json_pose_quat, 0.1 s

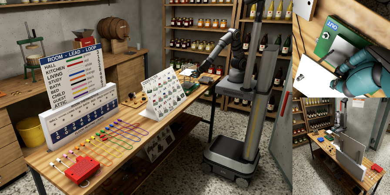R 384 202 171, 93 -35 -9, -14 -11 -98, 0, tips 13 34 104, 19 44 105, 3 44 105. Base. Camera -386 1871 823, 55 -71 -44, -80 -59 -4
{"arm": {"position": [0.384, 0.202, 0.171], "rotation": [0.342, -0.465, 0.574, -0.581], "gripper": 0.000, "thumb": [0.013, 0.034, 0.104], "index": [0.019, 0.044, 0.105], "middle": [0.003, 0.044, 0.105]}, "base": [0.000, 0.000, 0.000]}

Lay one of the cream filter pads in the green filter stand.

{"arm": {"position": [0.384, 0.201, 0.132], "rotation": [0.316, -0.491, 0.600, -0.547], "thumb": [0.015, 0.060, 0.090], "index": [0.016, 0.026, 0.095], "middle": [0.004, 0.034, 0.099]}}
